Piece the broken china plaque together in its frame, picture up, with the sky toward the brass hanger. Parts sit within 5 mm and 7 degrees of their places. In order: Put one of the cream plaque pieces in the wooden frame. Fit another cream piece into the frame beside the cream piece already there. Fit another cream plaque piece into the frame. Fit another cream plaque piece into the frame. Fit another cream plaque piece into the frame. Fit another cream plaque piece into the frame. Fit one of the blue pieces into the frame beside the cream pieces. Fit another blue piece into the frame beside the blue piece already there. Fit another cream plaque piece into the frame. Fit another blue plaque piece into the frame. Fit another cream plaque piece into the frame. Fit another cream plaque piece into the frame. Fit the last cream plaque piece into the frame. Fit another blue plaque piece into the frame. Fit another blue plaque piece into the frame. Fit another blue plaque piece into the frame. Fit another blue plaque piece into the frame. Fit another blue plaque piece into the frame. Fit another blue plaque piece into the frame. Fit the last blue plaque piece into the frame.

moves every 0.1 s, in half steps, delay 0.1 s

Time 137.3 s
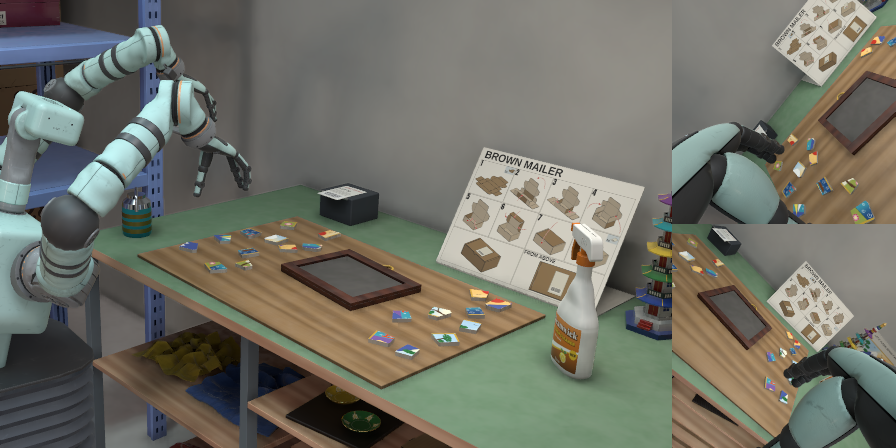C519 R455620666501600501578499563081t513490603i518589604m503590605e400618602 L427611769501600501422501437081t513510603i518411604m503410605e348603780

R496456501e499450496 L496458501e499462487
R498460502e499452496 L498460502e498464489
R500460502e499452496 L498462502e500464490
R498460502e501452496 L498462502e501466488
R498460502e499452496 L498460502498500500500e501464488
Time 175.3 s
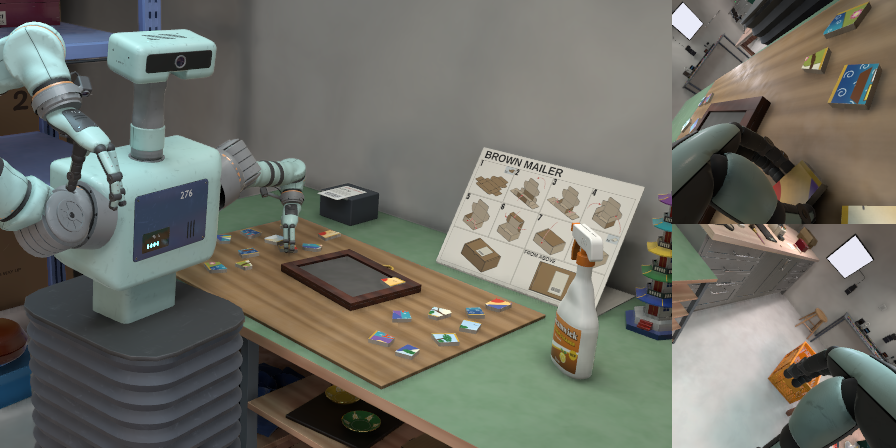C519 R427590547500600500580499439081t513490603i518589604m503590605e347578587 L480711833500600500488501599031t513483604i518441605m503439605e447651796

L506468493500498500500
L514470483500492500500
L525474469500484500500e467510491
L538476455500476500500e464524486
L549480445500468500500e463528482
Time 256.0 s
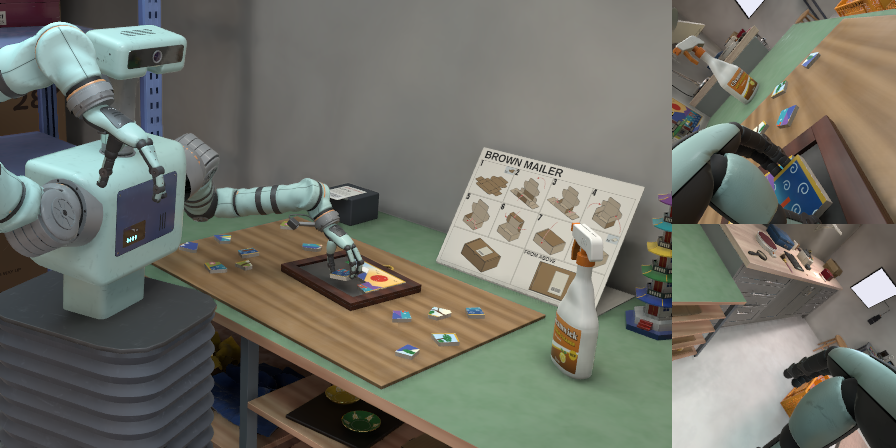C519 R437590556500600500590499456081t513490603i518589604m503590605e351578579 L518701761510599492424513564048t513492605i517432606m503432605e427672797

L521504470498528500500
L515504479498522500500
L509504486500514500500
L504502493500506500500
hold
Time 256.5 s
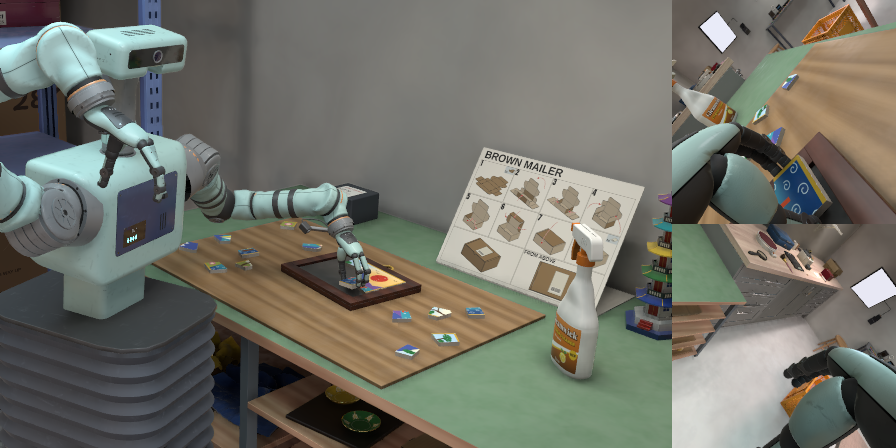C519 R437590556500600500590500456081t513490603i518589604m503590605e351578579 L523703755508599489440514579048t513492605i517432606m503432605e438672797

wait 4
L498498502
hold
hold
L498496500
hold
L500498500
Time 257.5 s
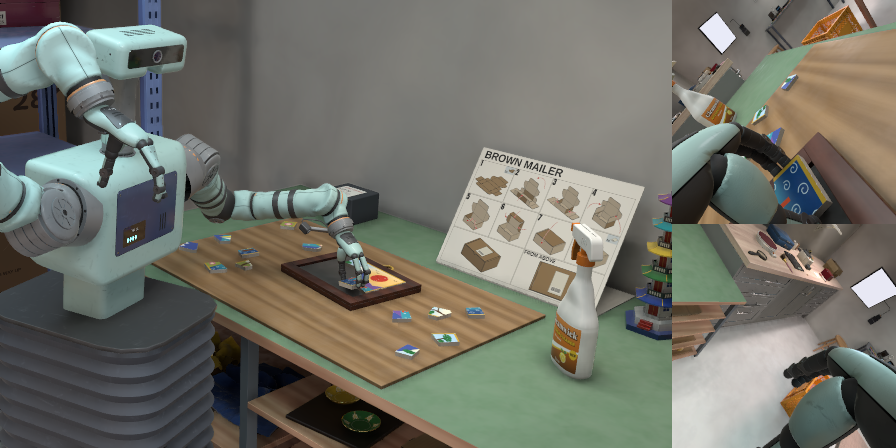C519 R437590556500600500590500456081t513490603i518589604m503590605e351578579 L523703755508599489439514578048t513492605i517432606m503432605e437672797

L502500498500500502500
L503504497
L500506498
L500508500498500500500
L498510500
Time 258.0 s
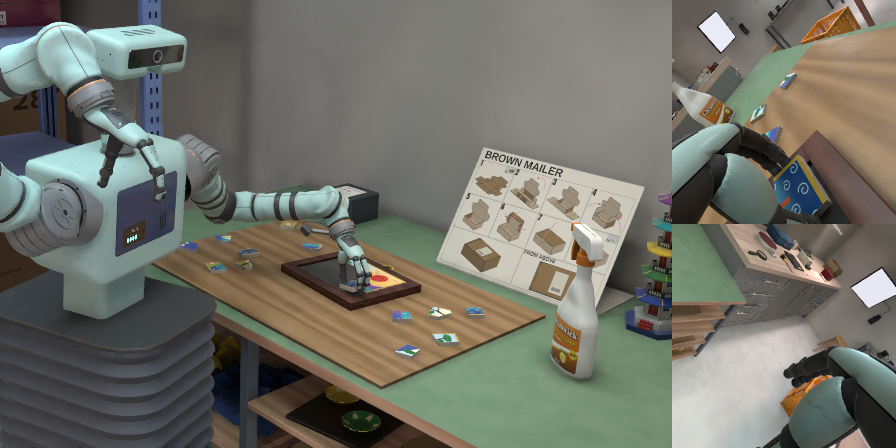C519 R437590556500600500590500456081t513490603i518589604m503590605e351578579 L523705755507599489439513578048t513492605i517432606m503432605e438673796

L498508500
L500504500
hold
hold
L500496500t499494500i500504500m500502500
Lt499500500i500501500m500501500
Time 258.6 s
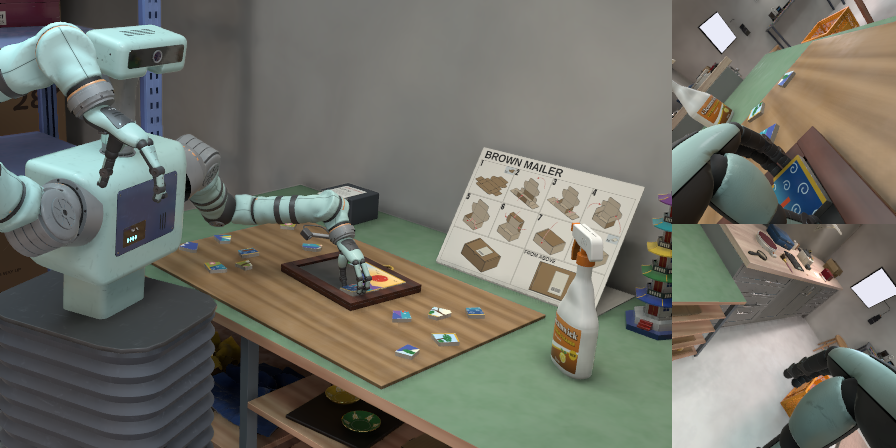C519 R437590556500600500590500456081t513490603i518589604m503590605e351578579 L523707754507599488439514578048t513492605i517432606m503432605e438674795

Lt500501500i500499500m500499500
Lt501501500i500498500m500498500
Lt501502500i500497500m500497500
Lm500497500
Lt500501500i500497500m500497500
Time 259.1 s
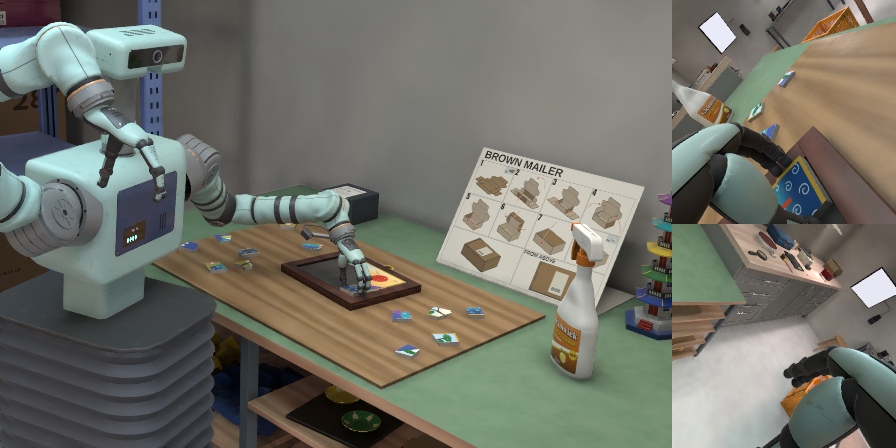C519 R437590556500600500590500456081t513490603i518589604m503590605e351578579 L523707754507599488439514578053t513495605i517430606m503429605e438674795

hold
L500498498
Lt500499500
L500496498
L500496498
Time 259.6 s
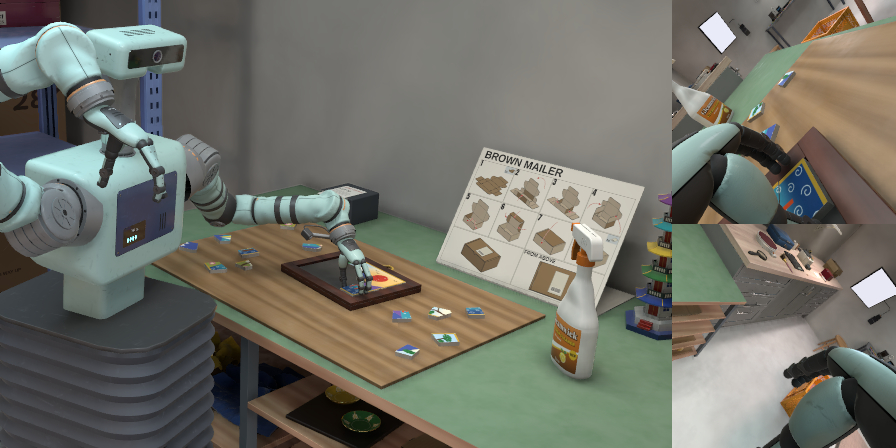C519 R437590556500600500590500456081t513490603i518589604m503590605e351578579 L524707754507599488439514578056t513495605i518427606m503427605e438674795

L500496498
hold
hold
L498498502
L495496503t499500500
L498490502
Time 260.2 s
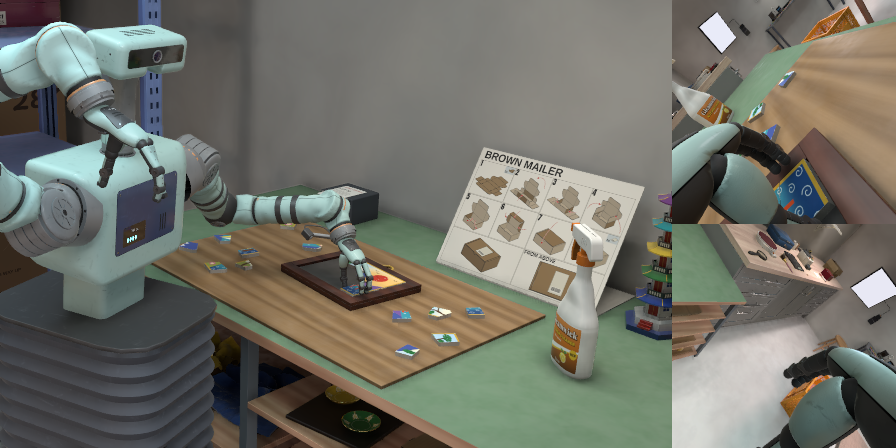C519 R437590556500600500590500456081t513490603i518589604m503590605e351578579 L524707754507599488439514578055t513495605i518427606m503427605e438674795

L498484500
L500478498500498500500
L503474495500496500500t500501500i500498500m500499500
L511476486500492500500
L523482476502486500500m500499500e524502495
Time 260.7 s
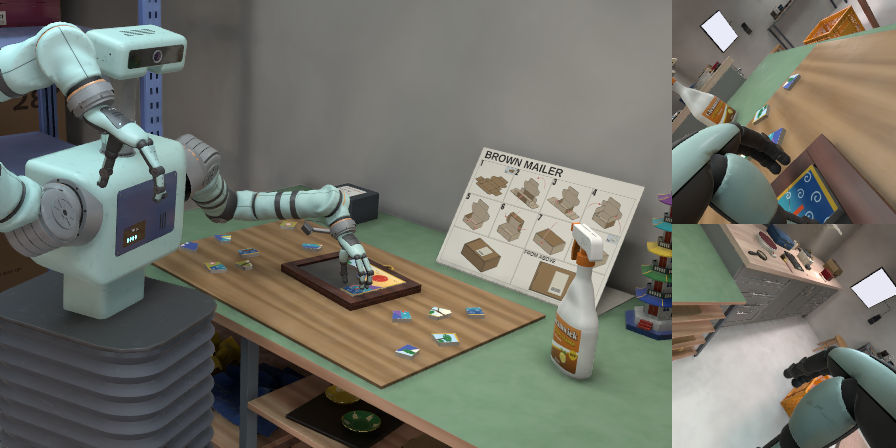C519 R437590556500600500590500456081t513490603i518589604m503590605e351578579 L524702753508599488437514577056t512495605i518426606m503426605e440671797

L535486462503476503500e541504490
L543488454507470506500e555498489
L548490449509470508500e568494486
L550492445508468510500e578492478
L550494445508466510500e578498470
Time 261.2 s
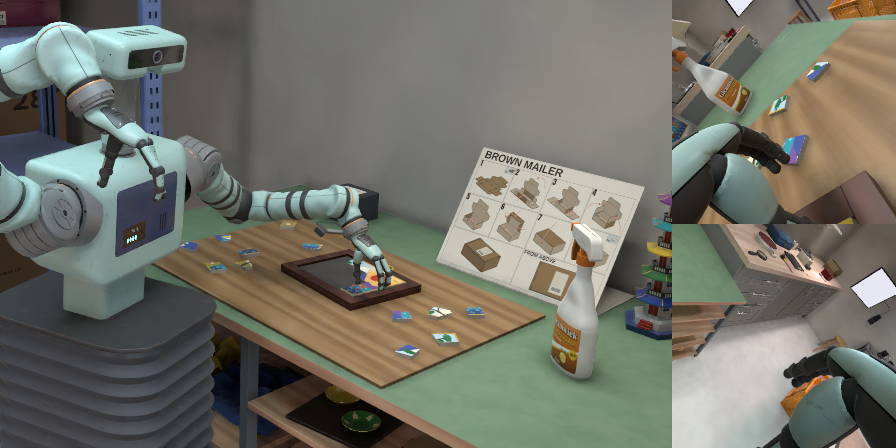C519 R437590556500600500590500456081t513490603i518589604m503590605e351578579 L535699742504600496420506560058t512495605i518425606m503426605e456671793

L550494447507466508500
L550496445503466503500
L551498443500464500500
L551498443498464498500
L553500444498464498500
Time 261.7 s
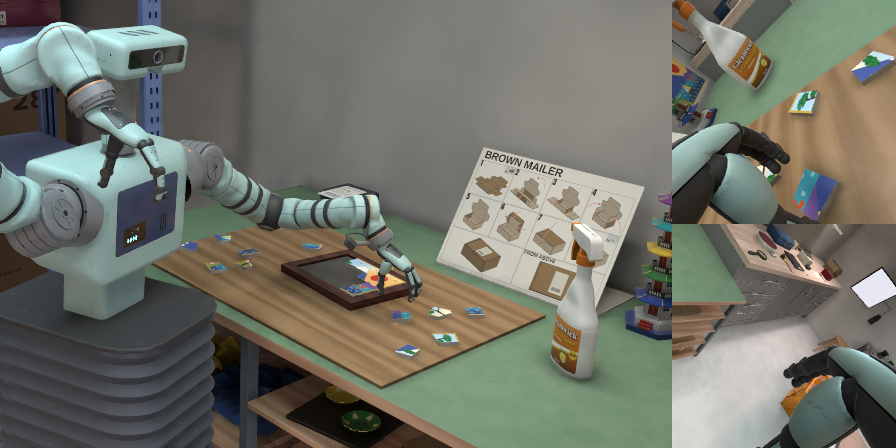C519 R437590556500600500590500456081t513490603i518589604m503590605e351578579 L549699728499600500406499534058t512495605i518425606m503426605e472672782

L553504444500464500500
L551504441500464500500
L551506443500464498500
L551508443498466498500
L543508450498470500500
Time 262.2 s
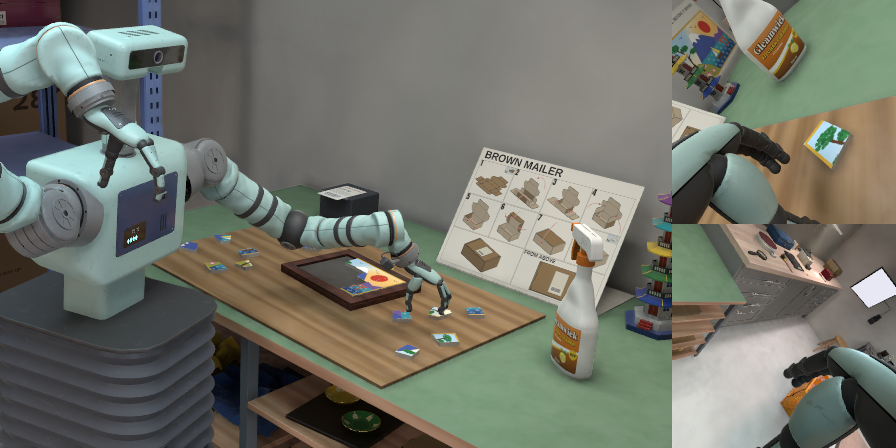C519 R437590556500600500590500456081t513490603i518589604m503590605e351578579 L564701712499600501400499499058t512495605i518425606m503426605e488675761

L535510458500474500500
L525512470500482498500
L514512483500488498500
L503508495
L498502500
